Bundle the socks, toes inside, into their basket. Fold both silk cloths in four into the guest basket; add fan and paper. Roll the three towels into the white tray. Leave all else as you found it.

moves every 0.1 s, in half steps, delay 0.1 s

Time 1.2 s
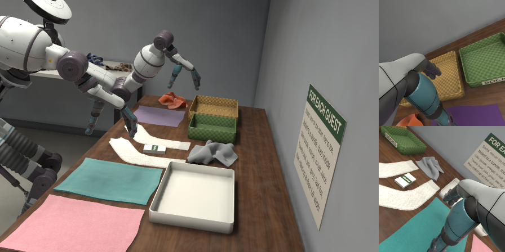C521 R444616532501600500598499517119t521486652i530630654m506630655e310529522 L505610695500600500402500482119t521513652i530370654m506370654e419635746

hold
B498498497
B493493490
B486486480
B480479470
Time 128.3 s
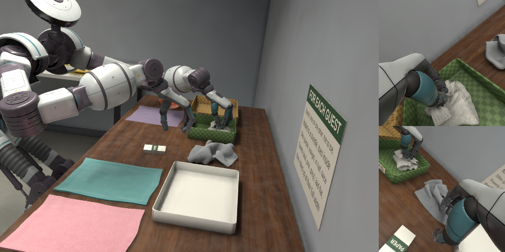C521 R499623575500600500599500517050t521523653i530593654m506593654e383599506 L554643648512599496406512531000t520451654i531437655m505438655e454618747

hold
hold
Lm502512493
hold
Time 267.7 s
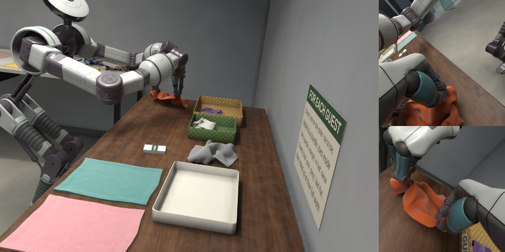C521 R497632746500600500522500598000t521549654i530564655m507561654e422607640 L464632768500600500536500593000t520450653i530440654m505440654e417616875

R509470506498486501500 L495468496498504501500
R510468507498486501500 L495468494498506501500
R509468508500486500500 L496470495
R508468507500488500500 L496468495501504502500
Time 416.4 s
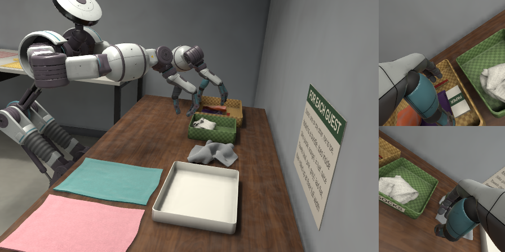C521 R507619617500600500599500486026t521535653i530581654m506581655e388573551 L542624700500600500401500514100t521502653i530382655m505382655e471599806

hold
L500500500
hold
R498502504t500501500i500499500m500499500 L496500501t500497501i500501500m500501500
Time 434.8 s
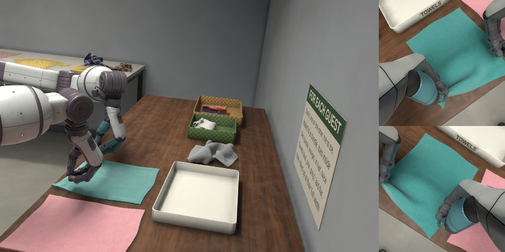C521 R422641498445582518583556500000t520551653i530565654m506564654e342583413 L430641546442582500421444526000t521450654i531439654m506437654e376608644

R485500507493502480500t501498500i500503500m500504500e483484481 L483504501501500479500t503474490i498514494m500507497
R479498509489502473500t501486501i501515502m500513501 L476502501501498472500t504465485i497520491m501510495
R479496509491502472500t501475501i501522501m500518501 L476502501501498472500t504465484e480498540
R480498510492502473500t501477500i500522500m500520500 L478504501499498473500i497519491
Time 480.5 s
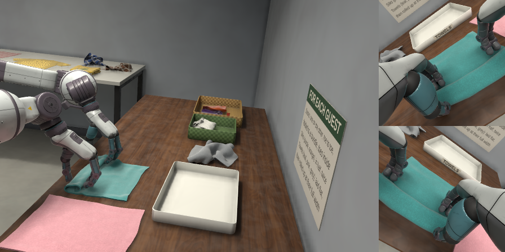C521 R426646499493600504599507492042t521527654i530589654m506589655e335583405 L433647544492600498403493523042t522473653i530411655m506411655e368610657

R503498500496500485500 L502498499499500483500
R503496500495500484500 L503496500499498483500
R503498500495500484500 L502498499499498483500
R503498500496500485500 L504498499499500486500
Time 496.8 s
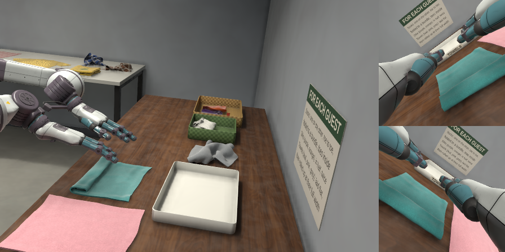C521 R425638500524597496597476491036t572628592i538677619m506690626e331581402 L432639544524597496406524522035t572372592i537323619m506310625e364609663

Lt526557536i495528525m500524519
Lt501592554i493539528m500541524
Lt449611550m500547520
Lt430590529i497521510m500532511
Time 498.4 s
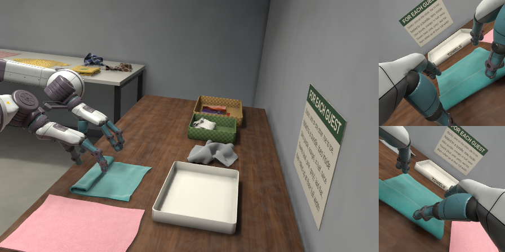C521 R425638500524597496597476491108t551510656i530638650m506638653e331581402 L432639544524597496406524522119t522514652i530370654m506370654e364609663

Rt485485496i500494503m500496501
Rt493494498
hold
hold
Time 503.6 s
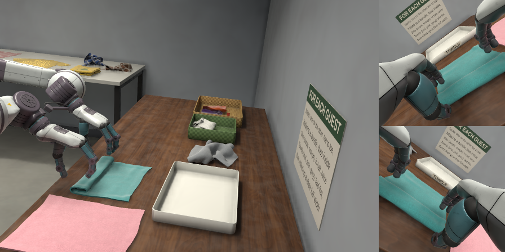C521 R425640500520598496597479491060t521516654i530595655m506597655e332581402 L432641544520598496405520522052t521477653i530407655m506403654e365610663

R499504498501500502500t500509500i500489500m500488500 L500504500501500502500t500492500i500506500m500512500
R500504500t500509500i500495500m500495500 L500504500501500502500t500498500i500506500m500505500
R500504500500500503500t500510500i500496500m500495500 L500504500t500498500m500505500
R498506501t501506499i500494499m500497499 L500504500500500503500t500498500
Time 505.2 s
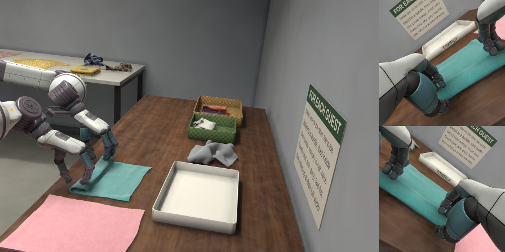C521 R424646500516599498598484491032t521532653i530584655m506584654e332584403 L432647544516599497404516523032t522468653i530416655m505416654e364612662

R500506500
L500502500
hold
hold
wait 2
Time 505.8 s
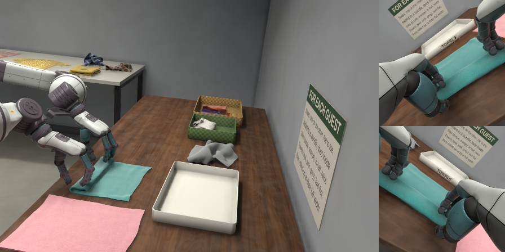C521 R424647500516599498598484491032t521532653i530584655m506584654e332584403 L432647544515599498404515523032t522468653i530416655m505416654e365613662

hold
R500506500e502496503 L500506500
R500510500 L500510500
R500512500 L500514500
R500512500 L500512500
hold
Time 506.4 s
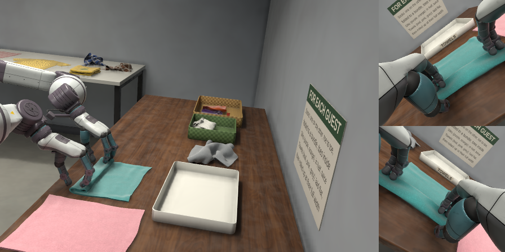C521 R424649500516599498598484491032t521532653i530584655m506584654e332584403 L432649544515599498404515523032t522468653i530416655m505416654e364613662

Lm501500500
hold
R500502500
Lm500499500
Ri500501500
R500502500
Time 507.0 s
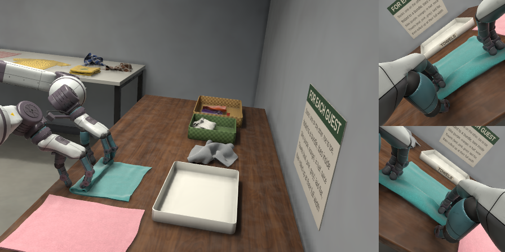C521 R424649500516599498598484491032t521532653i530584655m506584654e332585403 L432650544515599498404516523032t522468653i530416655m506416654e364614662

R500504500m500500501 L500504500
R500506500
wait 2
Lm500500501
L503504500
hold
Rm500499499
Li501501500
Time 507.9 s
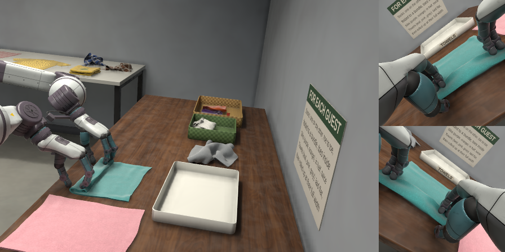C521 R424650500516599498598484491032t521532653i530585655m506584654e332585403 L432650544516599498404516523032t522468653i530416655m506416655e364614662

hold
Rt500501500i500498500m500498500 Lt500499500i500502500m500502500
Rt500504500i500495500m500496500 Lt500496500i500505500m500505500
Lm500505500
Rt500504500i500495500m500495500 L500504500t500496500i500506500m500506500
Rt500504500i500494500m500495500 Lt500497500i500506500m500506500
Ri500494500 Lt500497501i500506500m500506500
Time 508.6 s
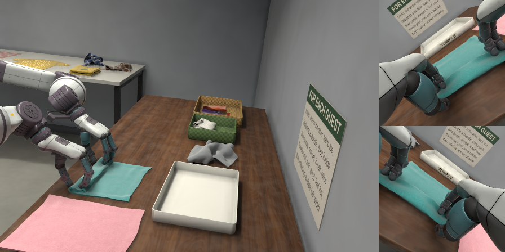C521 R424650500516599498598484491024t521536653i530580655m506580654e332585403 L432650544516599498404516523022t522464653i530421655m506421655e364614662

Rt500504500i500494500m500495500 Lt500497500i500507499m500506499
Rt500504500i500493499m500495500 Lt500496500i500507499m500506499
Rt500504500i500493499m500495500 Lt499494500i500506500m500506500
Rt500504500i500493499m500495500 Li500505500
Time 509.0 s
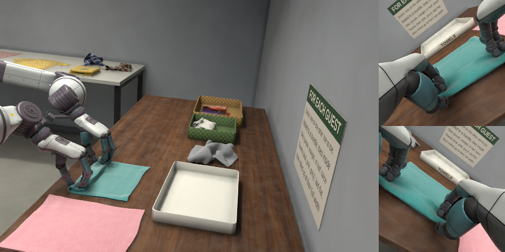C521 R424650500516599498598484491013t522541653i530574655m506575654e332585403 L432650544516599498404516523012t522460653i530428655m506428654e364614662

Rt500504500m500495500 Lt500495500i499506500m500505500
Rt500504500i500495500m500495500 Lt500494499i499507499m500506499
Rt500504500i500495500m500495500 Lt500493499i500507499m500506499
Rt500505500i500494500m500495500 Li500508499m500506500
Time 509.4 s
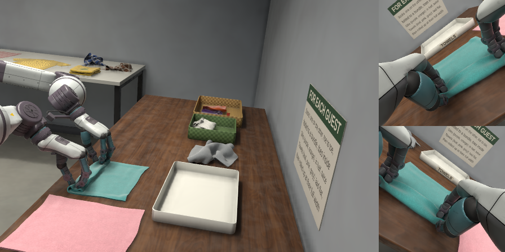C521 R424649500516599498598484491005t522544653i530569655m506570655e332585403 L432650544516599498404516523004t521456654i530432655m506432655e364614662

Rt500506500i500493499m500494500 Lt500496499i500504499m500501499
Rt500507499i500497499m500499499 Lt501490497i499508497m500504498
Rt500506498i500494498m500497499 Lt501484495i499511496m500506497
Rt500512496i499490497m500495498 Lt501483495i499513496
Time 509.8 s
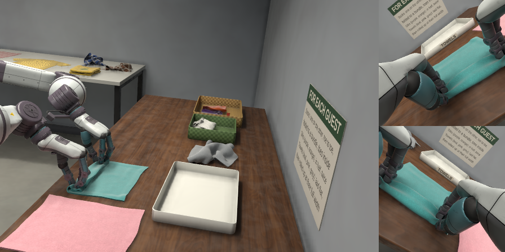C521 R424649500516599498598484491002t522545654i530567656m506568655e332585403 L432650544516599498404516523001t521455654i530433656m506434655e364614662

Rt501516495i499487496m501493498
Rt501517494i499487495
Lm501505498
Lt502482494
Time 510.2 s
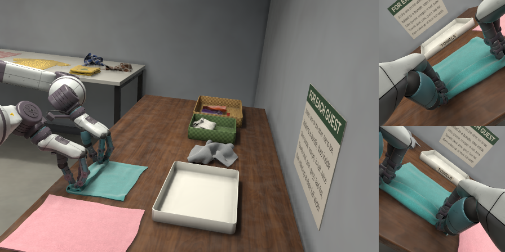C521 R424649500516599498598484491000t522545654i530566656m506565655e332585403 L432650544516599497404516523000t521456654i529435655m505436654e364614662

Rt501517495
hold
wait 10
R502500499499500506500 L502502499501500504500
R504494499500500510500 L504496499502500509500e509486496
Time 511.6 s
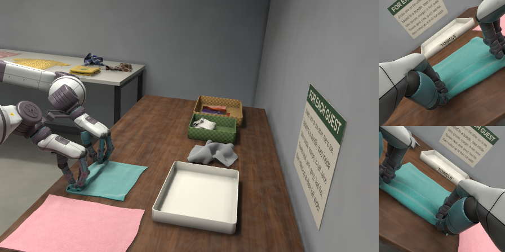C521 R424649500515599498598485491000t522545654i530566656m506565655e332585403 L432649544515599498404515523000t521456654i529435655m506436654e364614662

R504490499501500512500 L504490499501500512500
R504490499503500510500 L504486499501500512500
R509486498503500513500 L509486498501500514500
R512486496504500515500e508478507 L512486499502500516500
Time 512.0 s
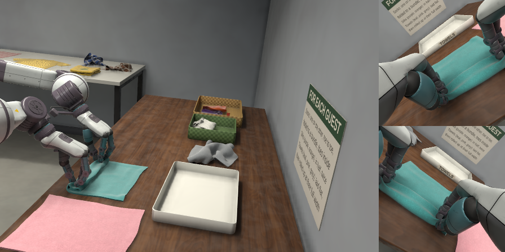C521 R424647500508600499599492491000t522545654i530566656m506565655e333583404 L432648544508600498403508523000t521456654i529436655m506437654e366611661

R513486497503500518500 L513486497501500517500i500511496
R513488497505500519500 L512486499501500517500
R513486497506500518500m500496498 L513486497501500517500
R513486497505500516500 L513486497502500519500
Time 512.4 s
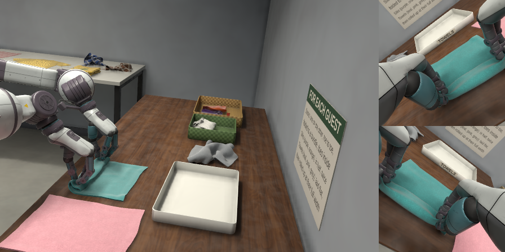C521 R426644499494600502599506491000t522545654i530566655m506565655e335579406 L434645544494600499403495523000t521456654i530436655m506437654e369608656

R515490496505500519500 L516490498501500522500
R520492497506498521500 L519492498500502523500e518482474
R523496497507498522500 L523496497500502523500
R523496497507500522500 L523494497500500523500
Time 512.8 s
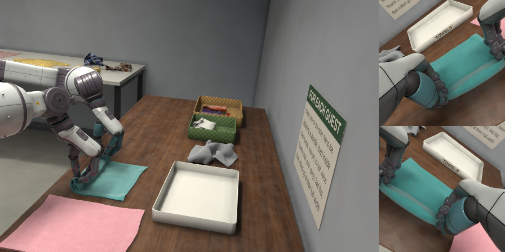C521 R430642499480598506598520492000t522545654i530566655m506565654e339578409 L438643543479598500405480523000t521456654i530436655m506437654e373605651

R522496496507500522500 L522496496500500523500
R521496494506500521500 L520494497500500520500
R513496497504500512500 L514496499500500513500
Re504492505 L504500499501500504500
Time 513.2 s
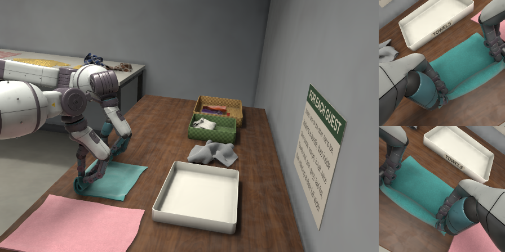C521 R433642498467594510594534494000t522545654i530566655m506564654e343579413 L441642543465594500409466523000t521456654i530436655m506438654e376604645

R498500501500500500500
hold
hold
R502500499
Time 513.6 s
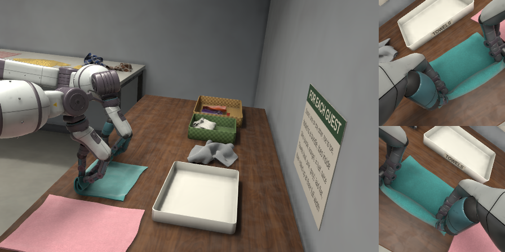C521 R433641498467594511594534494000t522545654i530566655m506564654e343578414 L441642543466594500409466523000t521456654i530436655m506438654e376604645

R503500498 L501502502
L501502502
hold
hold
R508504497502500506500 L509502498500500507500
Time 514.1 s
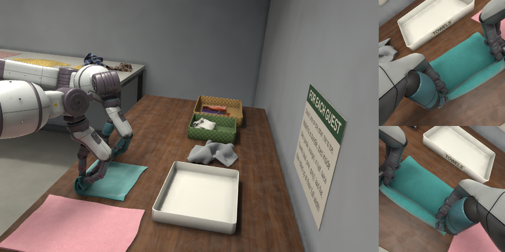C521 R433641498467594511594534494000t522545654i530566655m506564654e343578414 L441642543466594500409466523000t521456654i530436655m506438654e376604645

R515506496504498512500 L516504498500502513500
R522506496505498516500 L520506497499502518500
R522506496505500516500 L520508497499502518500
R519504495507500515500 L519506498499500516500
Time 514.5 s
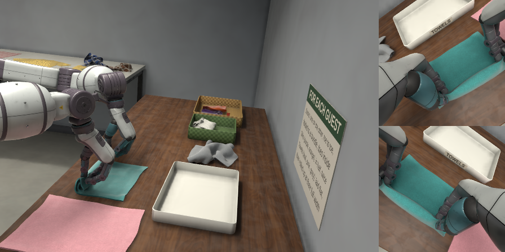C521 R436642497459590513591542495000t522545654i530566655m506564654e346579417 L444643543457590500413458524000t521456654i530436655m506438654e378604640

R518506497507498515500 L518504497499500516500
R515508496505498514500 L516506498500502513500
R513512497503500510500 L513510497500502510500
R512514499502500509500 L513514500500500510500
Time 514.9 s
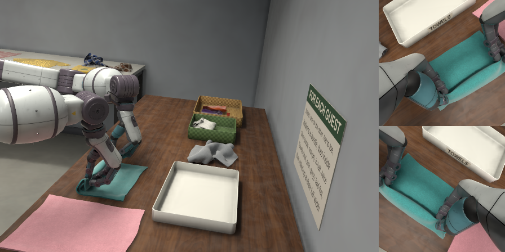C521 R438643497451586516587550498000t522545654i530565655m506564654e349581421 L446644542448586500417450525000t521456654i530436655m506438654e380604635

R512512499502500509500 L512514499500500510500
R512510499504498509500 L512512499500502510500
R512512496503498508500 L512512499500502507500
R507508500502500506500 L507508500501500504500
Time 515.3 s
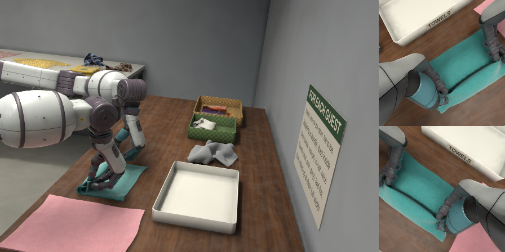C521 R441645497445582517583556499000t522545654i530565655m506564654e352583425 L448646542442582501421444526000t521456654i530436655m506438653e381604630

L502504499
hold
hold
hold
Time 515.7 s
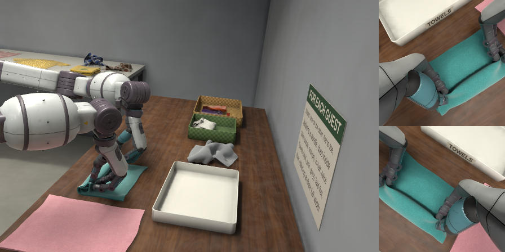C521 R441646497443580518582558500000t522545654i530565655m506564654e353584426 L449647542441580501422442525000t521456654i530436655m506438653e382604628

hold
R500502500 L500498500
L500498500
hold
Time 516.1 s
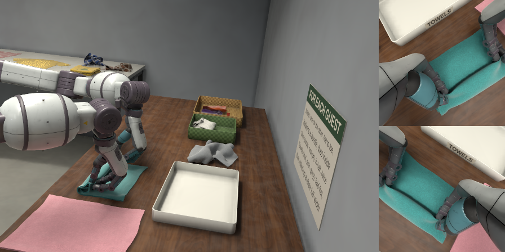C521 R441647497443580518582558500000t522545654i530565655m506564654e353584426 L449647542441581501422443525000t521456654i530436655m506438653e382604629

hold
R500498500499500496500i499488496 L500498500498500497500m500502499
R502496499498500491500t501510496i500495498m500502499 L500496500498500491500t501488496i500504498m500497500
R502494499497500487500t500498498i500508500m500512500e489486483 L503494500500498487500t500501498i500490500m499487501e496494521
R503496500495502484500t500489499i500517500m500517500 L504496499499498483500t500510499i500482500m500483501
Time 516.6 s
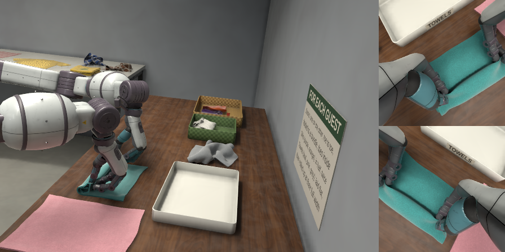C521 R442646496446582518583555499000t521544654i530565655m506564654e352584425 L450647542443582500421445526000t521456654i530436655m506437653e381605630

R504496499494502482500t500487500i500518501m500516501 L504498499500498480500t500513500i499481500m500481501
R504498499493502480500i500513499 L504500499500498480500i500487499m500489500
R506498501494502479500t500496500i500505499 L503498498500498480500t500505500i500495499m500495500
R504500499495502481500i500501499 L504500499500498480500t500501500
